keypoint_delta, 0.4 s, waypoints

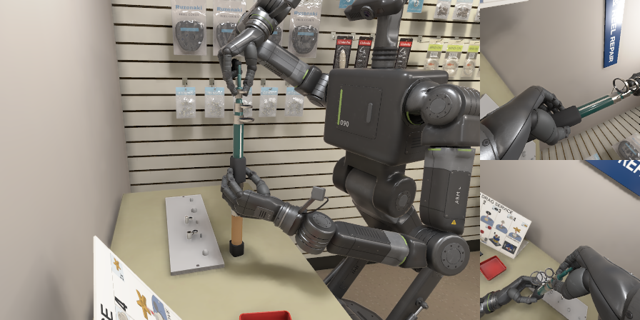R 0 58 684, 6 98 -17, -91 -1 -41, 3, tips 15 34 124, 16 60 125, 7 45 63, -10 42 56, -22 41 51. L -1 254 677, -41 -41 82, 89 1 45, 28, tips 15 -22 125, 20 -65 126, 4 -65 125, -12 -65 122, -28 -62 109. Base. Camera 1285, 1 31 95, 100 -2 0

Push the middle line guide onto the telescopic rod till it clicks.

R500502500495500498504500501t500501499i500499499m500500500r500500500l500500500 L500501500487500492514501506t500478494i500515495m500506498r500503500l500500500 B500500500
